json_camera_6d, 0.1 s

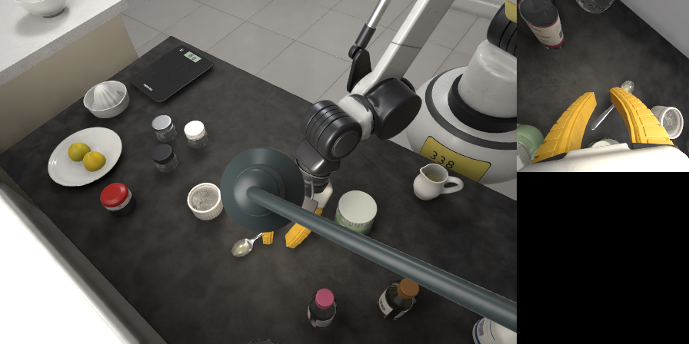R 40 135 667, -27 77 58, -96 -19 -21, 28. Camera 666, -9 -56 -82
{"arm": {"position": [0.040, 0.135, 0.667], "rotation": [0.050, 0.615, -0.787, -0.961, -0.185, -0.205], "gripper": 0.028}}

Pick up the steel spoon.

{"arm": {"position": [0.037, 0.133, 0.669], "rotation": [-0.340, 0.483, -0.807, -0.900, -0.416, 0.131], "gripper": 0.028}}
